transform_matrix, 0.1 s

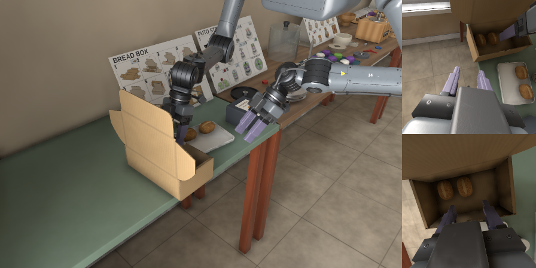R 570 -79 916, 30 1 -95, 2 -100 0, 63. L 451 120 972, 60 -23 -76, -36 -93 0, 43. Camera 1133 603 1520, -59 -58 -56, -70 71 1
right matrix: 0.952 0.024 0.304 0.570 0.023 -1.000 0.006 -0.079 0.305 0.001 -0.953 0.916; gripper: 0.063
left matrix: 0.712 -0.360 0.603 0.451 -0.278 -0.933 -0.229 0.120 0.645 -0.005 -0.764 0.972; gripper: 0.043

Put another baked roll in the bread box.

right matrix: 0.958 0.006 0.288 0.512 0.006 -1.000 0.002 -0.094 0.288 0.000 -0.958 0.919
left matrix: 0.712 -0.360 0.603 0.450 -0.278 -0.933 -0.229 0.119 0.645 -0.005 -0.764 0.971
